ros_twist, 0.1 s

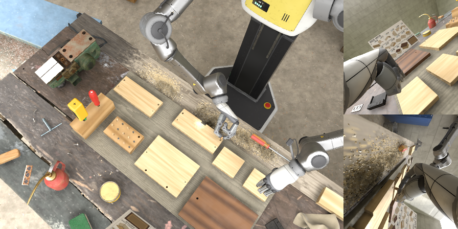R 529 113 855, 85 21 -48, -25 97 -2, 0, tips 18 43 122, 19 60 124, 7 48 73, -11 44 65. L 615 337 896, 29 -18 -94, -91 26 -33, 0, tips 23 -48 87, 19 -50 134, 7 -47 80, -10 -43 71. Base. Camera 999 182 2055, -33 -23 -92, -61 79 2

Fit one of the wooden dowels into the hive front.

right_twist: {linear: {x: 0.000, y: -0.002, z: -0.005}, angular: {x: 0.18, y: -0.26, z: 0.24}}
right_gripper: {position: 0.000}
right_thumb: {thumb_x: 0.000, thumb_y: 0.000, thumb_z: 0.000}
right_index: {index_x: 0.000, index_y: 0.000, index_z: 0.000}
right_middle: {middle_x: 0.000, middle_y: 0.000, middle_z: 0.000}
right_ring: {ring_x: 0.000, ring_y: 0.000, ring_z: 0.000}
left_twist: {linear: {x: 0.016, y: 0.000, z: -0.002}, angular: {x: 0.00, y: 0.00, z: 0.00}}
left_gripper: {position: 0.000}
left_thumb: {thumb_x: 0.000, thumb_y: 0.000, thumb_z: 0.000}
left_index: {index_x: 0.000, index_y: 0.000, index_z: 0.000}
left_middle: {middle_x: 0.000, middle_y: 0.000, middle_z: 0.000}
left_ring: {ring_x: 0.000, ring_y: 0.000, ring_z: 0.000}
cmd_vel: {linear: {x: 0.000, y: 0.000}, angular: {z: 0.00}}
